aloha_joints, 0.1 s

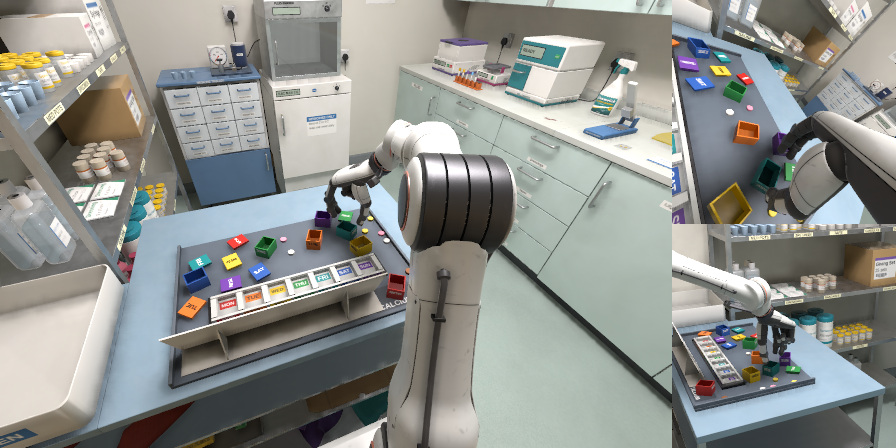R joints 25 23 88 21 66 -98, 672 -151 86, 0 0 -100, 81 59 0, 64, tips 21 24 176, 33 109 178, 9 109 178, -14 57 94, -30 56 84. Torso joints 395. Base. Camera 22 126 632, 72 -27 -64, -34 -94 0
[0.445, 0.396, 1.535, 0.369, 1.156, -1.718, 0.47, 0.021, 0.024, 0.176, 0.033, 0.109, 0.178, 0.009, 0.109, 0.178, -0.014, 0.057, 0.094, -0.030, 0.056, 0.084, 0.395, 0.000, 0.000, 0.000]

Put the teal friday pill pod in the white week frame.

[0.445, 0.402, 1.540, 0.377, 1.148, -1.726, 0.47, 0.021, 0.024, 0.176, 0.034, 0.109, 0.178, 0.009, 0.109, 0.177, -0.014, 0.057, 0.094, -0.030, 0.056, 0.084, 0.394, 0.000, 0.000, 0.000]
